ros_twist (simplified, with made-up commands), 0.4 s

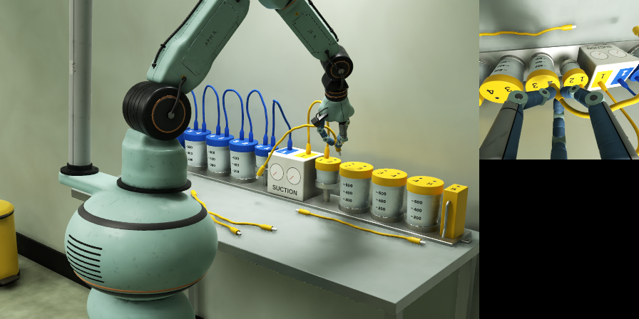R 572 -92 222, 34 18 -92, 47 82 33, 8, tips 0 -14 144, 10 5 145, -10 5 145. Base. Camera -974 -1092 676, 72 64 -27, 66 -75 0

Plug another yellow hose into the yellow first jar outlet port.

twist: {linear: {x: 0.081, y: -0.019, z: -0.016}, angular: {x: 0.34, y: 0.14, z: 0.56}}
gripper: {position: 0.015}
thumb: {thumb_x: 0.000, thumb_y: 0.000, thumb_z: 0.000}
index: {index_x: 0.000, index_y: 0.000, index_z: 0.000}
middle: {middle_x: 0.000, middle_y: 0.000, middle_z: 0.000}
cmd_vel: {linear: {x: 0.000, y: 0.000}, angular: {z: 0.000}}
